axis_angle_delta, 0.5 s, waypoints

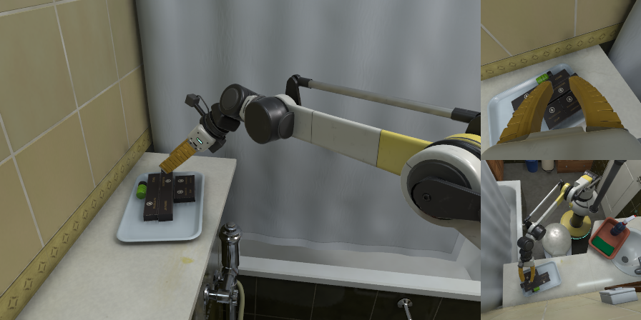R 616 756 77, 12 71 -69, 99 -15 2, 36. Camera -160 474 540, 86 11 -49, 14 -99 1

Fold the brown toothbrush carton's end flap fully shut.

position: 3.2 2.4 -0.1; rotation: 0.70 0.47 -0.54 18.2; gripper: 3.5
